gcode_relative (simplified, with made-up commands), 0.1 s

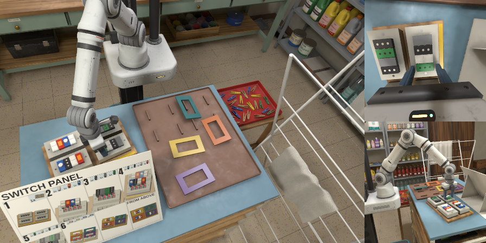R 534 -244 919, -2 11 -99, 98 18 0, 55. Base. Camera 1052 -190 1779, -51 28 -81, 35 93 10

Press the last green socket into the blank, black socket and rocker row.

G91 G1 X0.0 Y0.0 Z0.0 A0.0 B0.0 C0.0 S54.7
